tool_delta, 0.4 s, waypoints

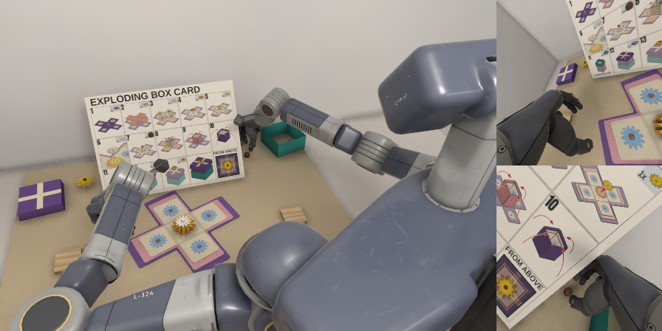R 12 756 1022, 0 100 0, -54 0 84, 28, tips 15 25 124, 24 68 125, 6 68 125, -10 40 66, -22 39 60. L -297 709 628, 0 100 0, 81 0 -59, 60, tips 15 -9 125, 24 -85 126, 6 -84 125, -10 -40 66, -22 -39 59. Camera 816, 1 64 77, 100 -2 0

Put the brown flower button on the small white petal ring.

R501502507500500500500t500500500i500500500m500500500r500500500l500500500 L500500500500500500501t500500500i500500500m500500500r500500500l500500500
